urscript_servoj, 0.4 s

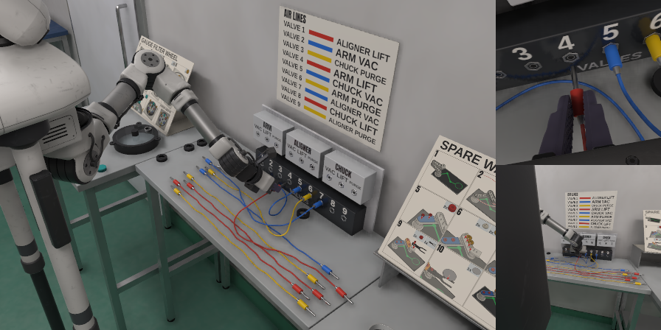R joints -29 108 119 121 141 61 -110, 772 -168 54, 71 -6 -71, -9 -100 -1, 13. Torso joints 687. Camera -101 -963 917, 57 60 -55, 72 -69 -1
servoj([-0.5081, 1.8815, 2.0825, 2.1033, 2.4658, 1.0657, -1.9164])
rq_move(226)
set_torso([0.687])

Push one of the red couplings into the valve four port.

servoj([-0.5087, 1.8770, 2.0801, 2.0832, 2.4561, 1.0474, -1.9028])
rq_move(254)
